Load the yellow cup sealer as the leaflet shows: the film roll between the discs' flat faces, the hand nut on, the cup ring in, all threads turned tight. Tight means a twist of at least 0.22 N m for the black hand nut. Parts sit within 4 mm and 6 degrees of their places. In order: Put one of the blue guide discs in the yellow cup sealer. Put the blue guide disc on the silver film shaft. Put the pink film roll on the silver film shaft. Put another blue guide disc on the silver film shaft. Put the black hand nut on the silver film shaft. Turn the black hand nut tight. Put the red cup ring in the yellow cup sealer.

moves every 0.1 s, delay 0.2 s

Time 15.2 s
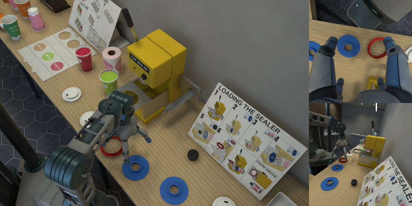C552 R471752396500600500491500600161t500407658i593500658m500593658r407500658e441675331

hold
R500497500
R500491500e500491500
R500482500e500482500
R500476500e500477500
R500474500e500478499
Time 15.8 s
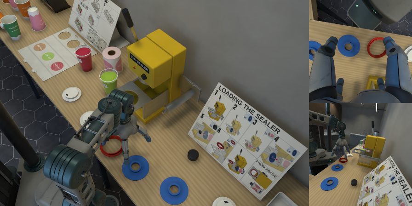C552 R471748396500600500491500600161t500407658i593500658m500593658r407500658e441672331

R500476500e500479500
R500479500e500479500
R500483500e500479501
R500490500e500483501
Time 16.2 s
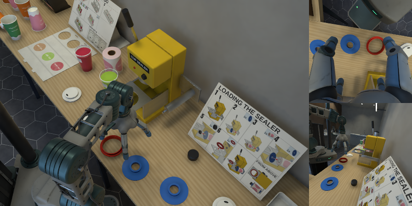C552 R471737396500600500491500600161t500407658i593500658m500593658r407500658e441662331

hold
hold
hold
hold
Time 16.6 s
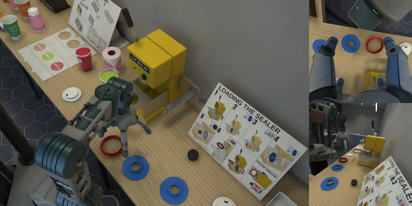C552 R471735396500600500491500600161t500407658i593500658m500593658r407500658e441658331

R500502499t500501500i499500500m500499500r501500500
R503513495501498501500t500512500i488500500m500488500r512500500
R506526491501495502500
R507533488499490503500t500511499i489500499m500489499r511500499
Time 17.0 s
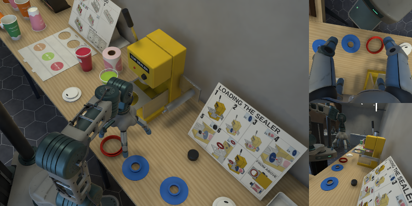C552 R471737395500600500490500600161t500410658i590500658m500590658r410500658e441658331

R507534487497486504500t500511499i490500499m500490499r510500499
R508536487497485503500t500512500i489500500m500489500r511500500
R509539486497486501500t500513500i488500500m500488500r512500500
R511545485500490498500t500513500i488500500m500488500r512500500
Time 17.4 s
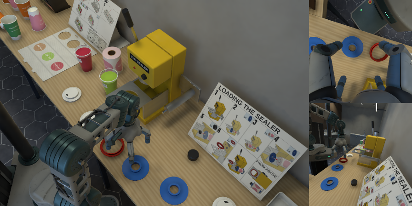C552 R474752390495600497472502596130t500427657i575500657m500575657r425500657e444659335

R511549486503493496500t500512500i488500500m500488500r512500500
R509543487504495496500t500512500i488500500m500488500r512500500
R507531490503497497500t500510500i488500500m500488500r512500500
R504516495502498498500t500505500i490500500m500490500r510500500
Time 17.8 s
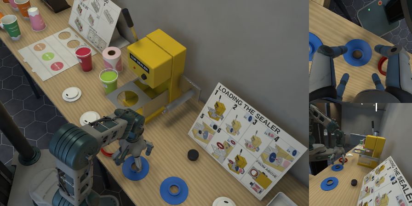C552 R479771384498600498461501592100t500442657i561500658m500561658r439500658e448661339

R501505498t500503500i495500500m500495500r505500500
Rt500502500i497500500m500497500r503500500
Rt500509499i489500498m500489498r511500498
R500501500t500503499i495500499m500495499r505500499
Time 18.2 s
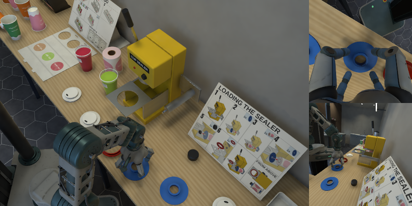C552 R480776383499600500459500591086t500448657i553500658m500553658r447500658e449661340

R500508500t500503500i496500500m500496500r504500500
R500514500t500511501i489500501m500489501r511500501
R500514500t500511501
R500510500t500512500i489500500m500489500r511500500
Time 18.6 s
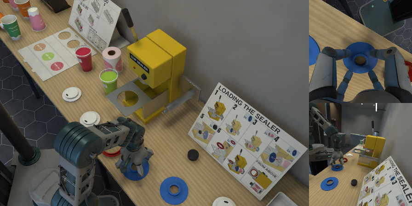C552 R480779383499600500459500591071t500455657i545500657m500545657r455500657e451662342

Rt500511500i488500500m500488500r512500500
R500502500t500507498i490500497m500490497r510500497
Rt500513495i480500492m500480492r520500492
Rt500519490i471500485m500471485r529500485
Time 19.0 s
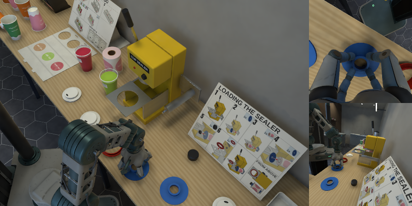C552 R480781383500600500459500591048t500467658i534500658m500534658r467500658e452663343

Ri472500486m500472486r527500486
Rt500518492r527500487
Rm500473487
Ri473500487
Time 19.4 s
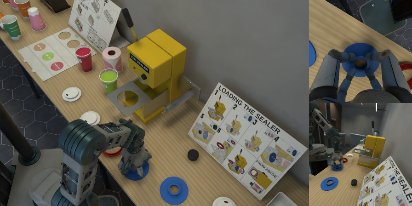C552 R480781383500600500459500591045t500468656i532500657m500532657r468500656e452663343

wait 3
R500490500
R498477502500500500500
R494463509502498501500
R489455517504495502500
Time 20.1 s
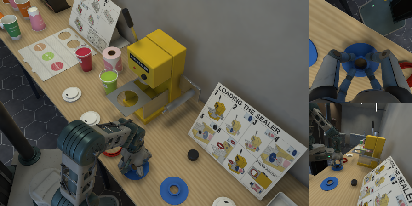C552 R480777383500600500459500591045t500468656i532500657m500532657r468500656e450661341

R487451522504494503500
R486450523503493503500
R488452524499493501500
R491456524495493498500
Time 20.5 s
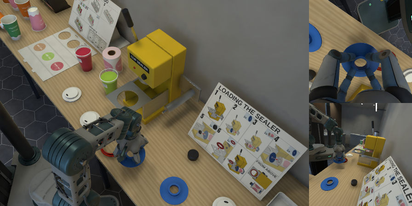C552 R474757391496600505452493587045t500468656i532500657m500532657r468500656e444659333

R494462522491495495500
R496466518491497494500
R495466514497499498500
R493466511504501502500
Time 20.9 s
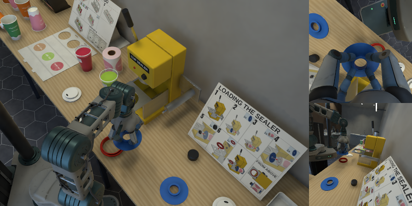C552 R472740400502600496446505584045t500468656i532500657m500532657r468500656e444658337

R496478505
R499492501502501501500
hold
R500500500500500501500
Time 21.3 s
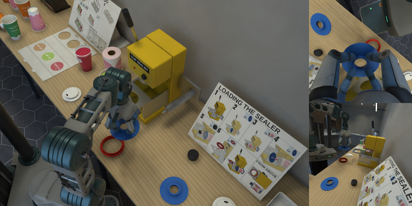C552 R470731403501600500447500585045t500468656i532500657m500532657r468500656e443658336

hold
hold
hold
B500500494
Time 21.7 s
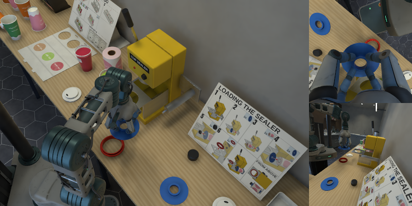C552 R470731403500600500447500585045t500468656i532500657m500532657r468500656e444658336

B501500483
B501500470
R501500499 B502500459
B502500450
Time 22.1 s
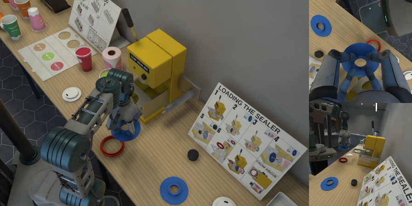C552 R473731399500600500451500587045t500468656i532500657m500532657r468500656e443658334

B502500441
B503500434
R500500499 B503500429
B503500426
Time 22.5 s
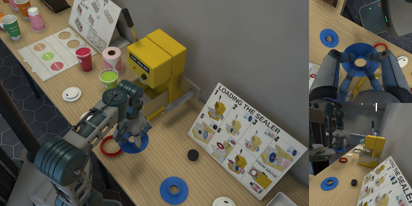C552 R482731383500600500467500594045t500468656i532500657m500532657r468500656e441658324

B504500424
B504500423
B503500425
B503500429
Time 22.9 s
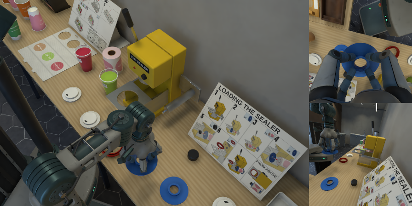C552 R490731361500600500489500599045t500468656i532500657m500532657r468500656e437658312

B503500436
Rt500517494i472499487m501472487r526499488 B502500443
B502500452
B502500462
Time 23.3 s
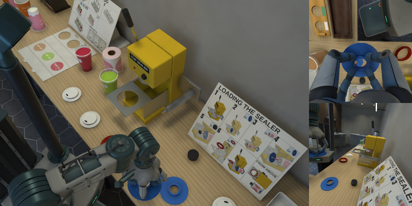C552 R492731340500600500509500600045t500468656i532500657m500532657r468500656e430658303

B501500473
R500499501 B501500484
R500499502 B498500495
Rt500517493i472499487m501472487r526499488 B489500501
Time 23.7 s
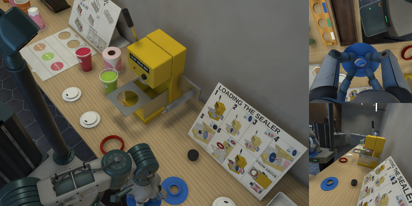C552 R491731331500600500518500598045t500468657i532500657m500532657r468500656e427658300

Ri472499487m501472487r526499488 B476500504
Ri472499486m501472486r526499487 B464500504
R498499501i472499486m501472486r526499487 B453500505
Ri472499486m501472486r526499487 B445500505
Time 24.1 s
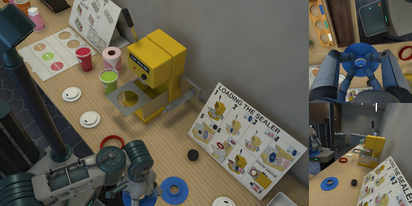C552 R484731337500600500518500598045t500468656i532500657m500532657r468500656e419658306

Ri472499486m501472486r526499487 B441499506
Ri472499486m501472486r526499487 B441499506
Ri472499486m501472486r526499487 B444500503
Ri472499486m501472486r526499487 B451500501
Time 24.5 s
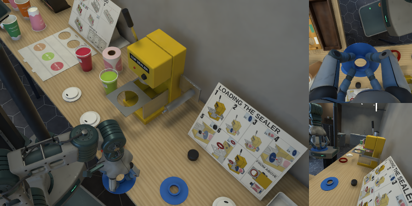C552 R464731354500600500516500599045t500468656i532500657m500532657r468500656e400658322

Ri472499486m501472486r526499487 B460500503
Ri472499486m501472486r526499487 B472500502
Ri472499486m501472486r526499487 B487500501
Ri472499486m501472486r526499487 B498500505
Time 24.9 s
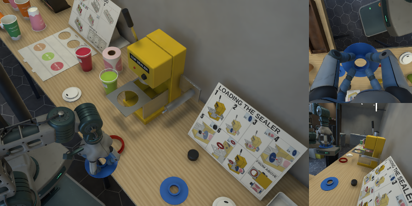C552 R449731366500600500515500599045t500468656i532500657m500532657r468500656e386658333

Ri472499486m501472486r526499487 B502500516
Ri472499486m501472486r526499487 B504500532
Ri472499486m501472486r526499487 B506500547
R501500501i472499486m502472486r526499487 B507500557
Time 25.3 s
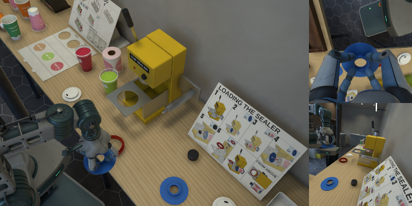C552 R450731370500600500511500599045t500468656i532500657m500532657r468500656e388658334

Ri472499486m502472486r526499487 B508500565
Ri472499486m502472486r526499487 B509500570
Ri472499486m502472486r526499487 B509500571
Ri472499486m502472486r526499487 B508500569
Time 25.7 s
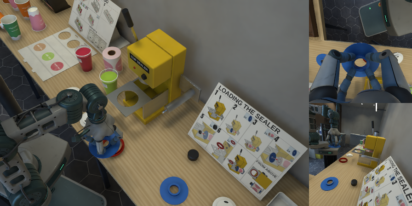C552 R452731388500600500491500600045t500468656i532500657m500532657r468500656e399658341

Ri472498486m502472486r526498487 B508500564
Ri472498486m502472486r526498487 B507500556
Ri472498486m502472486r526498487 B505500544
Ri472498486m502472486r526498487 B503500530
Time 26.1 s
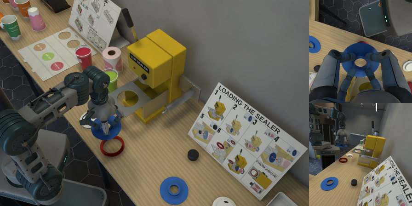C552 R451731406500600500472500596045t500468656i532500657m500532657r468500656e407658349

Ri472498486m502472486r526498487 B502500515
R500500498i472498486m502472486r526498487
Ri472498486m502472486r526498487
Ri472498486m502472486r526498487
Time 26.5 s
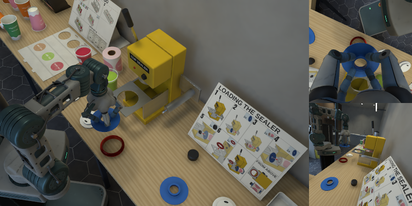C552 R450731412500600500466500594045t500468656i532500657m500532657r468500656e410658352

Ri472498486m502472486r526498487
Ri472498486m502472486r526498487
Ri472498486m502472486r526498487
Ri472498486m502472486r526498487
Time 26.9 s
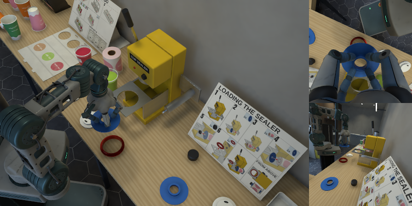C552 R450731411500600500467500594045t500468656i532500657m500532657r468500656e410658352

Ri472498486m502472486r526498487
Ri472498486m502472486r526498487
Ri472498486m502472486r526498487
R501501501501500499500i472498486m502472486r526498488
R505504504503500494500i472498486m502472486r526498488
R510506510504501490500i472498486m502472486r526498487
R514503522502504493500i472498486m502472486r526498487
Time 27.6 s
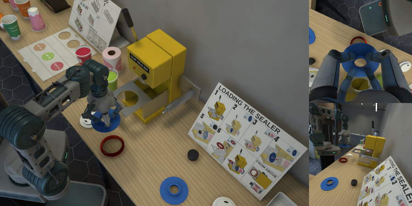C552 R451732412503600502467499594045t500468656i532500657m500532657r468500656e409658351

R519502534499506498500i472498486m502472486r526498488
R529509540498504504500i472498486m502472486r526498488
R535518536498502508500i472498486m502472486r526498488
R528521522499500507500i472498486m502472486r526498488
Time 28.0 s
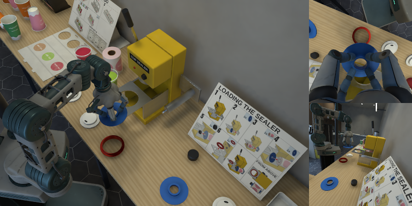C552 R459734424506600501472500596045t500468656i532500657m500532657r468500656e416659364

R515520511i472498486m502472486r526498488
R504515503500500500500i472498486m502472486r526498488
R501511500i472498486m502472486r526498488
R500506500i472498486m502472486r526498488
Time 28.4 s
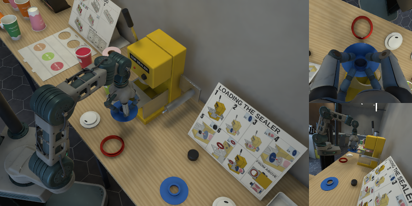C552 R467742431500600500472500596045t500468656i532500657m500532657r468500656e425662374

Ri472498486m502472486r526498488
Ri472498486m502472486r526498487
Ri472498486m502472486r526498488
Rt500512495i480498491m502480491r519498492
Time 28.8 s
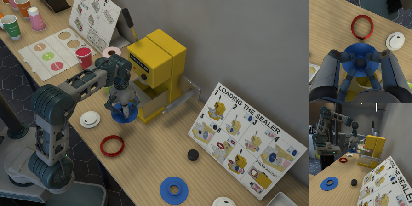C552 R467744431500600500472500596045t500468656i532500657m500532657r468500656e425663374

Rt500503499i494499498m501494498r506499498
R500500500500499500500t500499500i501500500m500501500r499500500
Rt500497500i503500500m500503500r497500500
Rt500495500i505500500m500505500r495500500
R500500499500499500500t500493500i507500500m500507500r493500500
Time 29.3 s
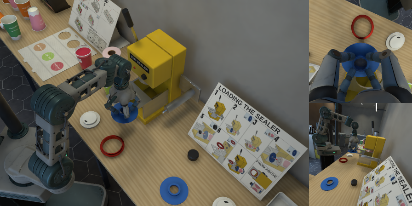C552 R467744431500600500472500596050t500466657i535500657m500535657r466500657e425663374

R500497499
R500487500500501500500t500497501r496500501
R500479500
R500484500
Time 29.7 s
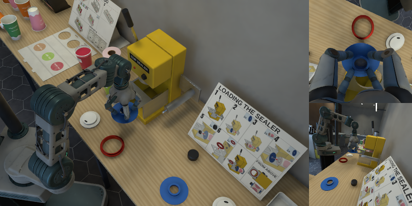C552 R467741431500600500472500596063t500459657i541500657m500541657r459500657e425662374

hold
hold
hold
R495501492507500497500t500508500i494500501m500494501r508500500
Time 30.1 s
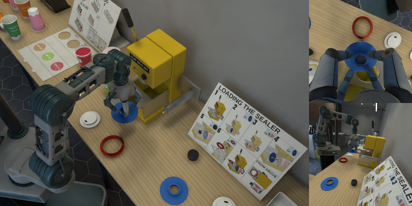C552 R467737431500600500472500596064t500459658i541500657m500541657r458500658e424662374

R491503484514500493500t500512500i489500501m500489501r512500500
R488502478517500491500t500512500i489500501m500489501r513500500
R488502480518500490500t500506500i494500500m500494500r506500500
R489503482518500491500t500501499i497500499m500497499
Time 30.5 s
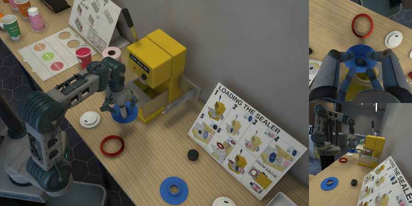C552 R464738426508598515472488595044t500470658i533500658m500533658r468500658e416659360

R489503481517500491500t500505498i492500497m500492497r507500497
R491504483517500491500t500501500i499500500m500499500r501500500
R492505487517500491500t500505499i493500498m500493498r508500498
R494506490517500491500t500508497i487500495m500487495r513500495
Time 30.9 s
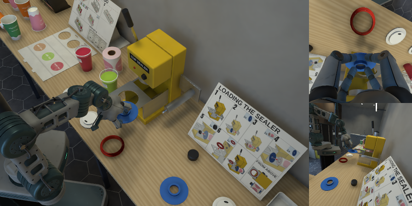C552 R461740419522589539468468589034t500474657i527500656m500527656r474500656e402658342

R496508491517500491500t500498501i501500501m500500501r499500501
R496509494517500491500
R497509495517500491500t500494502
R498510496517500490500r496500501
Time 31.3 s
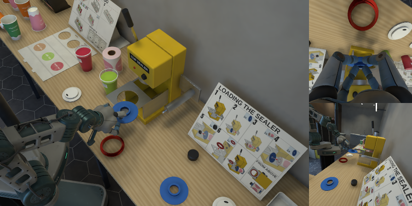C552 R459742416533573559463452580030t500474657i524500656m500524656r477500656e393658334

R499510497518500490500i501500500e508502511
R498510498518500491500m500501500e518507513
R498509498518500491500e529515512
R502508501517500491500e539524509
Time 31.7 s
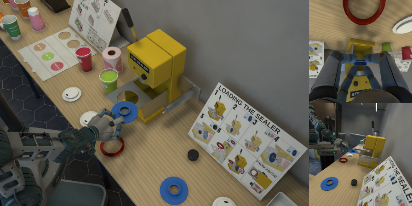C552 R458746416542551575455439566035t500472657i527500657m500527658r473500657e396659337

R503507502517500490500e545536506
R503506504518500490500e544547504
R505505505518500490500e539557502
R505504505516500491500e527555502
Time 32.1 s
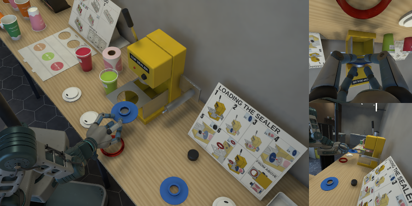C552 R459748417547525585447432550036t500472657i527500657m500527657r473500657e412672340

R504503505514500492500e510553502
R502503505512499494500e492545502
R501502504507499496500e489527502
Re495511501
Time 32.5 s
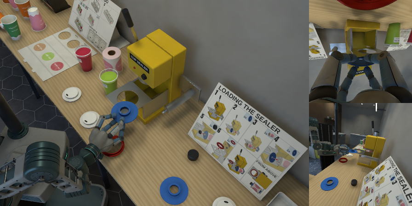C552 R461749419549503587440429537036t500472657i527500657m500527657r473500657e416693341

hold
hold
R499500500t500504500i496500500m500495500r505500500
hold
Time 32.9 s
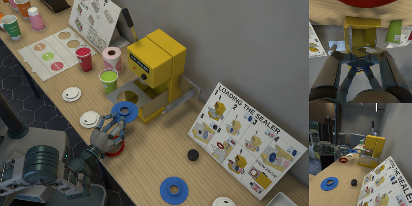C552 R461749419549500587438429535036t500472657i527500657m500527657r473500657e415695342

Rt500505500i496500500m500495500
Rt500505500i496500500m500495500r505500500
Rt500505500i496500500m500495500r505500500
Rt500505500i496500500m500495500r505500500
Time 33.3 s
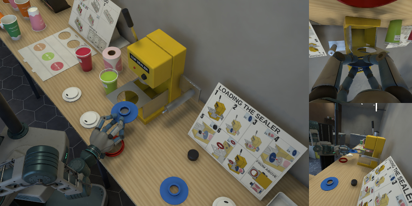C552 R460749419549500587438429535025t500478657i523500657m500522657r478500657e415695342

Rt500505500i496500500m500495500r505500500
Rt500505500i496500500m500495500r505500500
Rt500505500i495500500m500495500r505500500
Rt500505500i495500500m500495500r505500500
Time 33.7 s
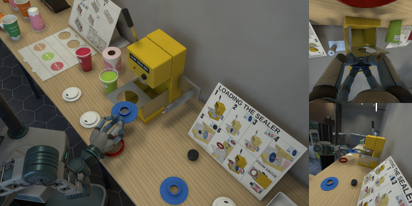C552 R460749419549500587438429535013t500484657i518500657m500516658r484500657e415695342

Rt500499500i495500500m500499500r500500499
Rt500499499i495500500r500500499
Rt500509495i489500494m500487493r513500493
Rt500520489i474500483m500471482r529500483
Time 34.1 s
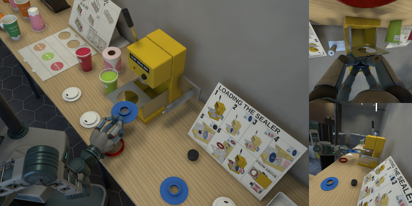C552 R460749419549500587438429535011t500485658i514500658m500515658r485500658e415695342

Rt500528482i463500469m500459468r540500469
Rt500527481i462500468m500459466r540500468
Rt500527482i463500469m500460467
hold
Ri464500470
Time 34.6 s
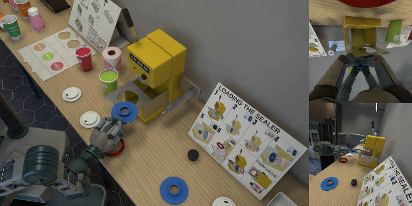C552 R460749419549500587438429535004t500489656i511500656m500511657r489500656e415695342

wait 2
R505488497498500502500
R511475494496499504500
R521466490492498508500
R530464486488498512500
R535465484486500514500
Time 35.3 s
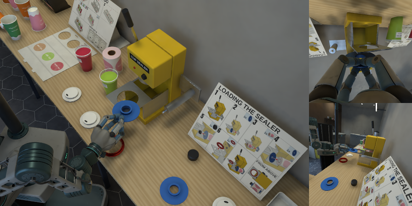C552 R465740417547508588442428538004t500489656i511500656m500511657r488500656e410682339

R535468485485501515500
R532474489485503514500
R529480493485505513500
R526486498485506512500
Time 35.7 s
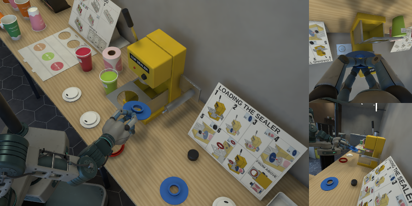C552 R479728411543536583457427553003t500489656i511500656m500511657r488500656e401666335

R524491501484507511500
R522497503484508510500
R519500506484508510500
R518503508485508509500
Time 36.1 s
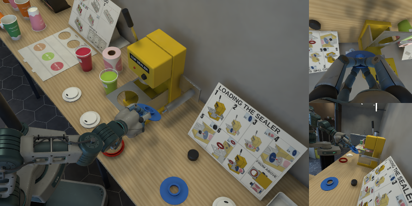C552 R490725410542560568475436572003t500489656i511500656m500511657r488500656e402663337

R517505509484508509500
R515506510484507510500e525508522
R513506511484506510500
R510507511484505510500
